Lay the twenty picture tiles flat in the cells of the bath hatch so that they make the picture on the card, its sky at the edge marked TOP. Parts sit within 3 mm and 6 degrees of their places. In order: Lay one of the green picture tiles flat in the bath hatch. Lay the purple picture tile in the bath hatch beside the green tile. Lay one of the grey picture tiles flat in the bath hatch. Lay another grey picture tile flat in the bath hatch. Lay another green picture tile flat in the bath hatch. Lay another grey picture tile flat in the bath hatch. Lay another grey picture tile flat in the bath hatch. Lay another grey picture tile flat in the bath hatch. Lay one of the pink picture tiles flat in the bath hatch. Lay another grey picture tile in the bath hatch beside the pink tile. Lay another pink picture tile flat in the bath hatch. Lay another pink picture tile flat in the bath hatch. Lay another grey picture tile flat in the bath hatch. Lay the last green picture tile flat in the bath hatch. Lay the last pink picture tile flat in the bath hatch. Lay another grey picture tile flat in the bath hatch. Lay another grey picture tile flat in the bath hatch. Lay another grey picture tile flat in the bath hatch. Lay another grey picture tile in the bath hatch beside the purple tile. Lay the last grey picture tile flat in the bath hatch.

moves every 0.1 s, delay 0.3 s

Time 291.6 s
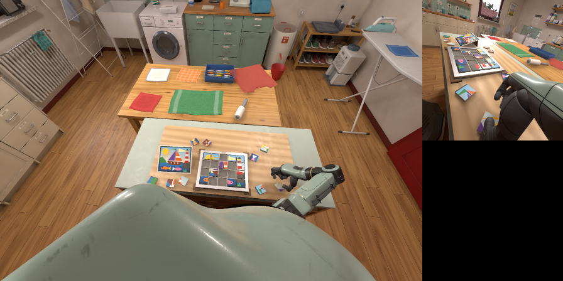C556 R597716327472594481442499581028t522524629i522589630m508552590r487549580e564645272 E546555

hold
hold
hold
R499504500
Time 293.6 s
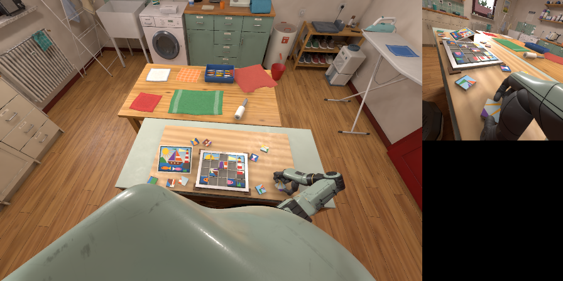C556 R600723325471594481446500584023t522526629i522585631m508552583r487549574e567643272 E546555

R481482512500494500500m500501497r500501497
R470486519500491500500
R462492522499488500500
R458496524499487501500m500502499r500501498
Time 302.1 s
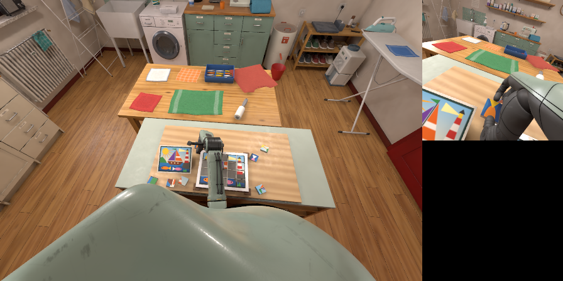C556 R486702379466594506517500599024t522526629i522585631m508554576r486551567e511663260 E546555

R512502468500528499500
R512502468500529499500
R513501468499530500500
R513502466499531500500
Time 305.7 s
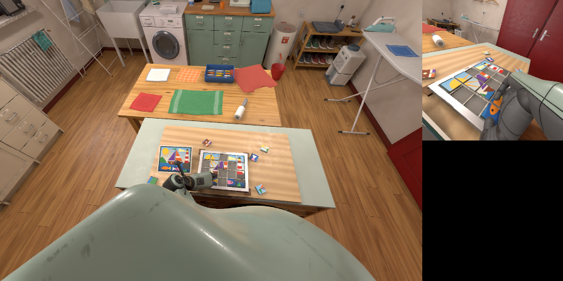C556 R490715335496594535599499514028t522523629i522589631m508552589r487548580e514665237 E546555

R449500501500478501500
R450500500500478501500
R450500499500477501500
R451501498499477501500
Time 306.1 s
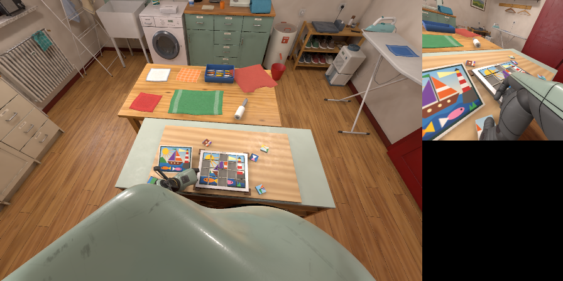C556 R467715337485594531589499546028t522523629i522589631m508552589r486548580e512665241 E546555

R453501498499478501500
R453500498500478501500
R454502497500478501500
R457504496499479501500
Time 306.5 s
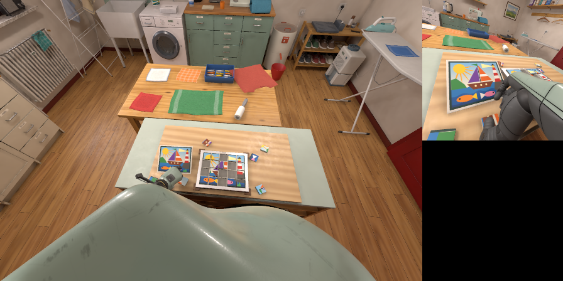C556 R445715336476594523568499573028t522523629i522589631m508552589r486548580e508665243 E546555

R466506497500482501500
R475508498500487501500
R487508499500493501500
R496506500
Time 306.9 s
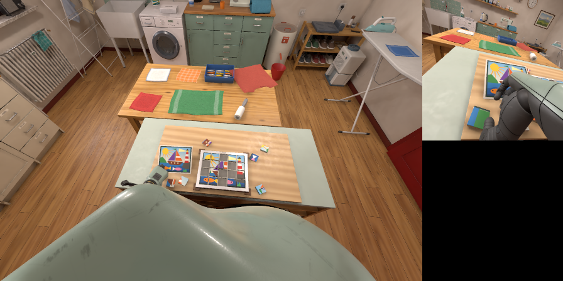C556 R425716334470594514542500591028t522523629i522589631m508552589r486548580e504665246 E546555

hold
hold
hold
R501505500
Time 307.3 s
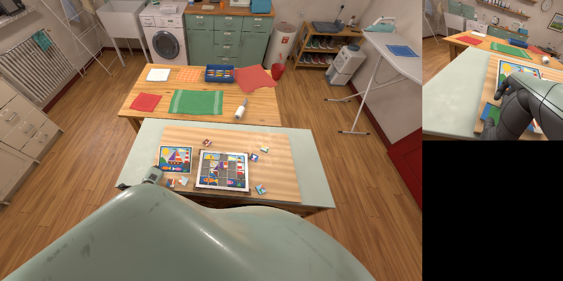C556 R420719334468594512533500594028t522523629i522589631m508552589r486548580e502664248 E546555

R501509500
R501510500
R500508500t500503500i500498500
R500505500t500506500i500495500
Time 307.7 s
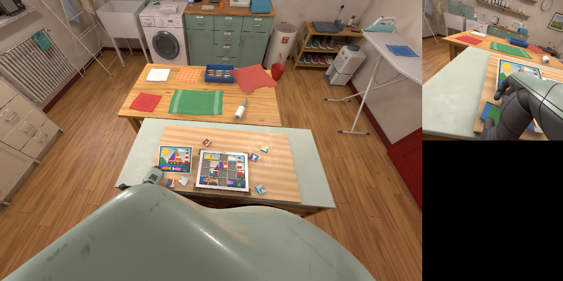C556 R420721334468594512533500594028t522523629i522589631m508552589r486548580e502664247 E546555

R500502500t500509500i501491500
Rt500504500i501495500
Rt500501499i501498499
R500501500499500500500t500505497i501494497m500500497r500501497
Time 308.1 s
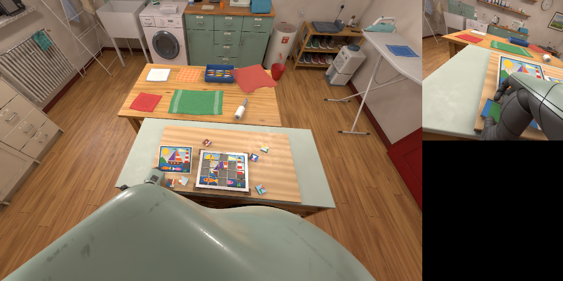C556 R420723334468594512533500594023t522527629i522586631m508552589r486548580e502664248 E546555

Rt500509496i501491496m500500496r500500496
Ri501490496
Rt500511497m500500496r500500497
Rm500500496r500500497
R500496500t501511497i502489497m500500496r500500497
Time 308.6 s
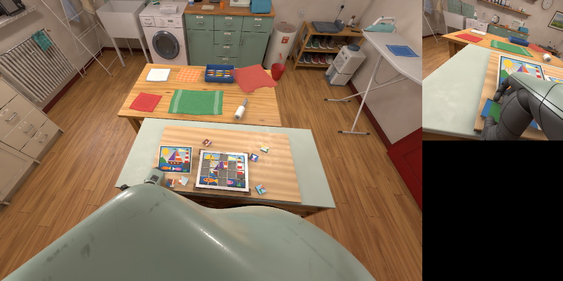C556 R420723334468594511533500594024t522526629i523585631m508553587r486549577e502664248 E546555

R500491500m500500496r500501497
R503485501500497500500m500500496r500501497
R508482502500493500500
R516484505500488500500m500501497r500501497
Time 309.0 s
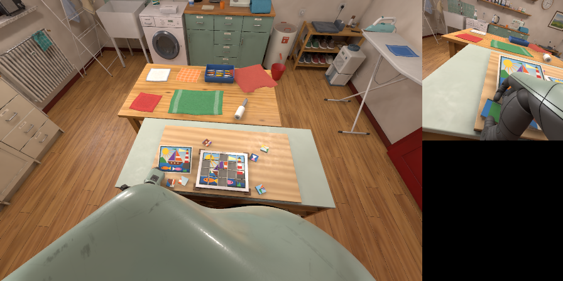C556 R420723334468594511533500594024t522526629i522585631m508553582r487548573e502664248 E546555

R523488508500483500500
R526491509500481500500
R526494508500482501500r500501498
R524498507500482501500
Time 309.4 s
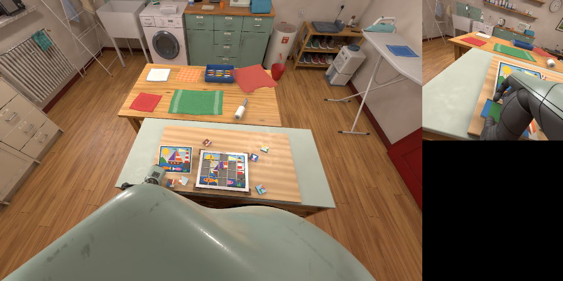C556 R424716335467594507523500597024t523526630i523585631m508553577r486550570e506665245 E546555

R523500507501483500500
R524499507501483499500
R525500507500483500500
R525500507500482500500
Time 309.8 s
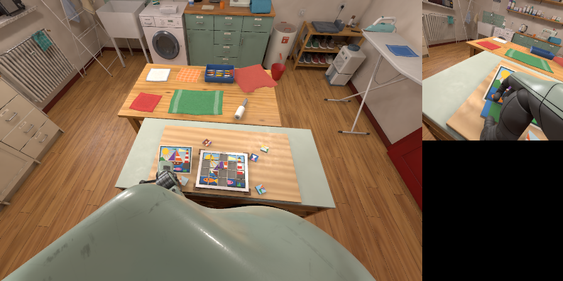C556 R435714338466594497495501600024t523526630i523585631m508554576r486551567e512665241 E546555

R525500507500482499500
R526500507500482499500
R529500507500479500500
R532500507500477500500
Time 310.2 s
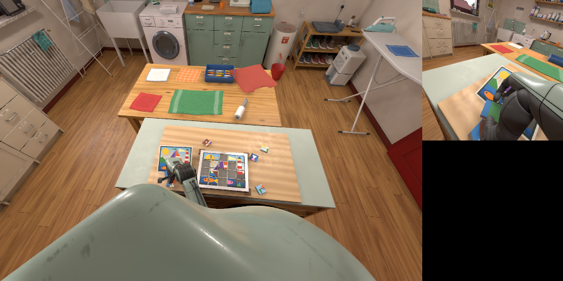C556 R446713341467594489469500595024t523526630i523585631m508554576r486551567e512665241 E546555

R535500507500476500500
R539500507500473499500
R543500507500470499500
R547500506499468499500
